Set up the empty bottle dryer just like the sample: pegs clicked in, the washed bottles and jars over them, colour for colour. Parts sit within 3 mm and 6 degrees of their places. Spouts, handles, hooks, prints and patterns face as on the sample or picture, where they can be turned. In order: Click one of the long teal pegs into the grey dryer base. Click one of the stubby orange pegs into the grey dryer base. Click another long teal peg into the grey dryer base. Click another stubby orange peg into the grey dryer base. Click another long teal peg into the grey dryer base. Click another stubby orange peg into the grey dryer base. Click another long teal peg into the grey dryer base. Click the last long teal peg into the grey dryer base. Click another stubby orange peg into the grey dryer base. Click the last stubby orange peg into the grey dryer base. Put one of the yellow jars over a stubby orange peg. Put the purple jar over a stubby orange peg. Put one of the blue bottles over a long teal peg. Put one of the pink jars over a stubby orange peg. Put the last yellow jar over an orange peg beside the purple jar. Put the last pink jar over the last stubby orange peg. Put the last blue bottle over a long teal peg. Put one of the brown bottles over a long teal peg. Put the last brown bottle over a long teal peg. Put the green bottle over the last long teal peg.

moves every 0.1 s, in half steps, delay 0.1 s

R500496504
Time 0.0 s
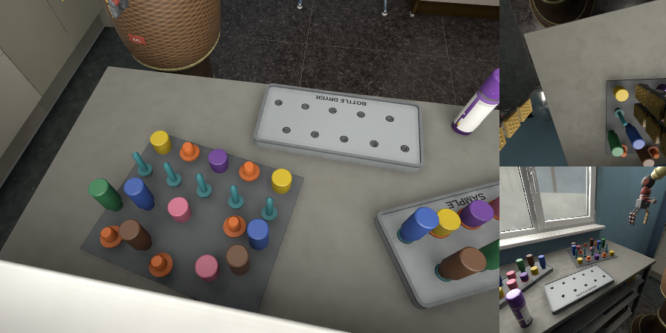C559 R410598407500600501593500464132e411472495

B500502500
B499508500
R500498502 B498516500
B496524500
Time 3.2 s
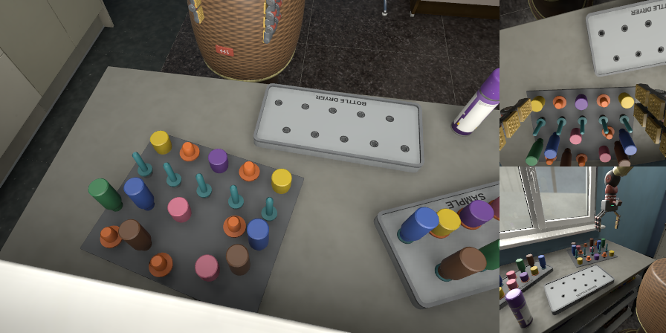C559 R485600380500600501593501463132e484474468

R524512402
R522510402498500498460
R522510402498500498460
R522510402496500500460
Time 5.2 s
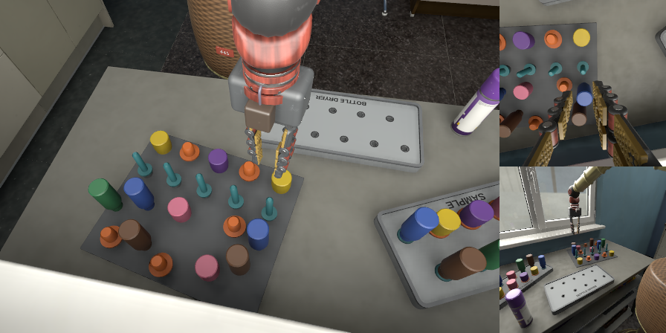C559 R499611320500600500593500463030e491501419

hold
hold
hold
hold
R502524504
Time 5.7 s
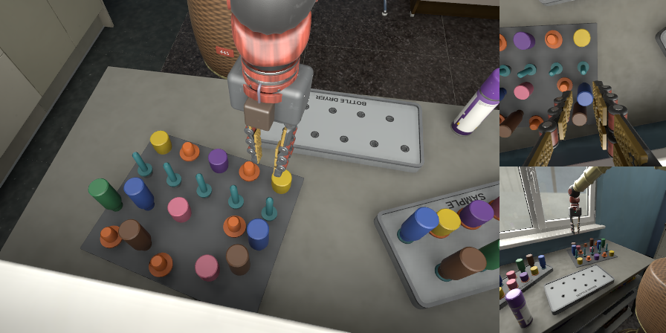C559 R499611320500600500593500463030e491501419

R503552504
R502582504
R500590500
R498596504500498500500
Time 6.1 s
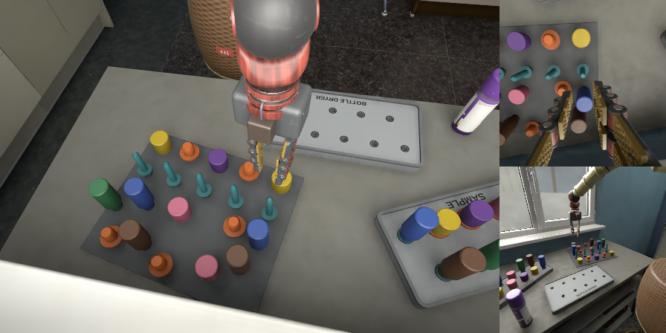C559 R500623320500600500593500463030e491507414

R500594504
R500594504
R500592504
R498590504
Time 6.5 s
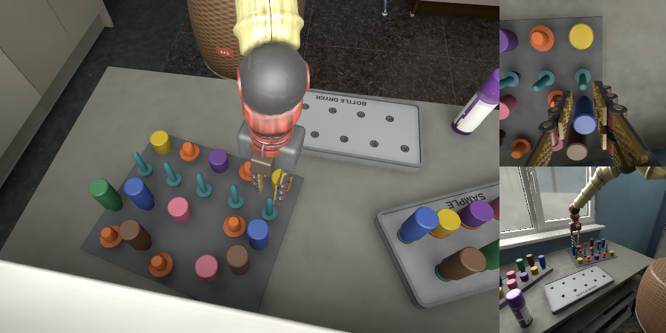C559 R500644320500600501593500464030e492517408

R498584502
R498572502
R500558504498500500479
R500540504
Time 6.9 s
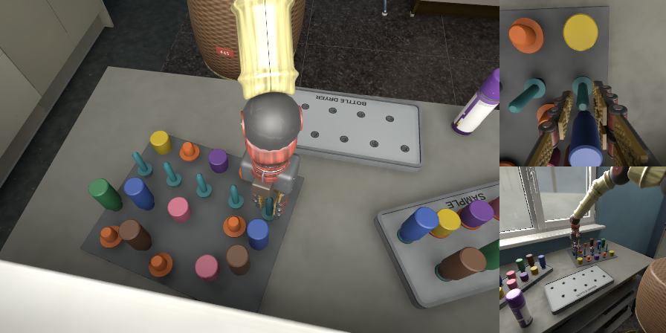C559 R500661320500600501593500464030e492526403

R500524504
R500510502
hold
hold
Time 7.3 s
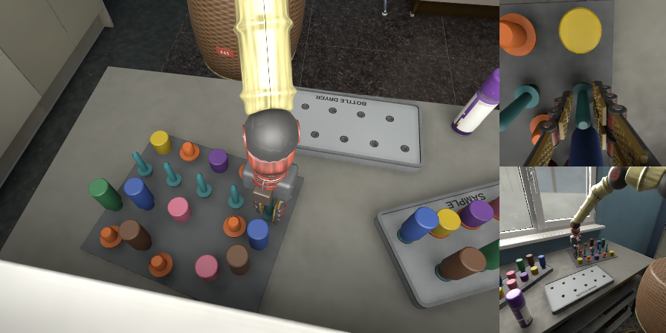C559 R500666320500600500593500464023e493528402

hold
hold
hold
R498494504500500500494
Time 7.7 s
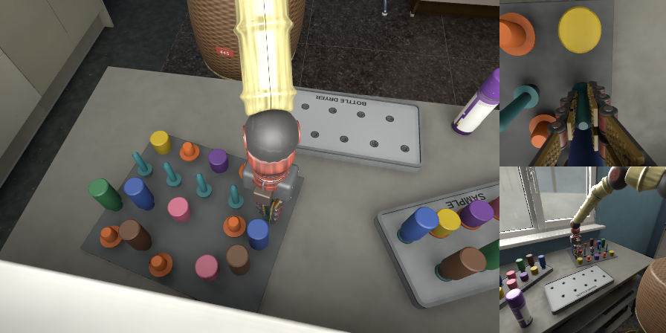C559 R500666320500600500593500464014e493528402

hold
hold
R500496502500500500504
R500484502
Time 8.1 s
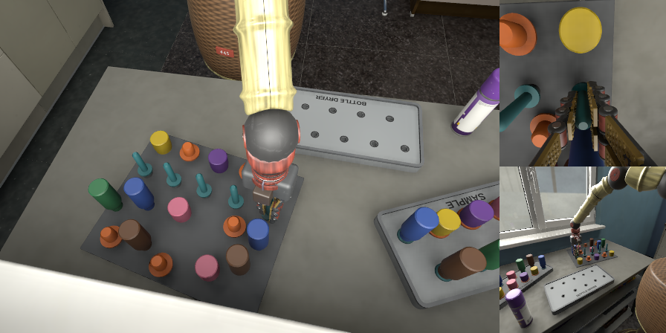C559 R500666320500600500593500464014e492528402

R500462504
R511438509
R534426522500502500500
R560432535500504500500
